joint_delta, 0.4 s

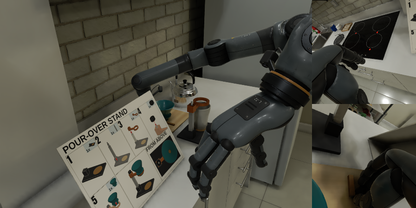R joints 53 54 -62 34 122 -86 -118, 547 -450 850, 1 -1 -100, -16 99 -1, 19, tips 16 29 123, 25 61 124, 6 66 125, -14 58 121. L joints 45 57 -25 123 51 -97 53, 575 194 1182, 0 0 -100, -100 0 0, 96, tips 17 13 122, 29 -106 123, 6 -107 125, -18 -107 121. Torso joints 729. Base. Camera 756 472 1466, -20 -87 -45, -97 25 -5

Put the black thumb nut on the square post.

R520593457632554513556485t503525492i499488496m500489496r500501500 L501501502501502498500500 T498 B500500500
